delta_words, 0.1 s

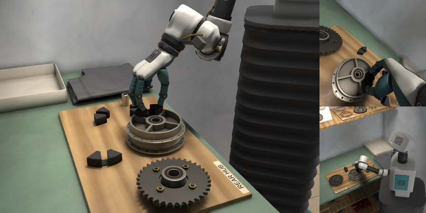R -23 369 778, 0 100 0, -90 0 -43, 38, tips 16 20 125, 24 73 126, 6 73 125, -10 40 66, -21 39 59. Base. Camera 471, 0 44 90, 100 0 0

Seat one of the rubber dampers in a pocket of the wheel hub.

R down 16 away 1 close 1t499501500m500501500r500499500l501500499 B500500500
